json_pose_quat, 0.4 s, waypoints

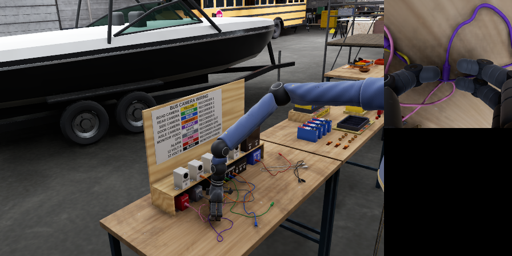R 851 -213 18, 11 12 -99, -35 93 8, 22, tips 0 -23 159, 15 21 160, -15 22 160. Base. Camera 553 1134 1012, 26 -90 -35, -97 -26 -5
{"arm": {"position": [0.851, -0.213, 0.018], "rotation": [0.063, -0.176, 0.981, 0.051], "gripper": 0.022, "thumb": [0.000, -0.023, 0.159], "index": [0.015, 0.021, 0.160], "middle": [-0.015, 0.022, 0.160]}, "base": [0.000, 0.000, 0.000]}

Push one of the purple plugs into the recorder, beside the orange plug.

{"arm": {"position": [0.850, -0.214, 0.004], "rotation": [0.064, -0.176, 0.981, 0.051], "thumb": [0.000, -0.024, 0.159], "index": [0.015, 0.022, 0.160]}, "base": [0.000, 0.000, 0.001]}
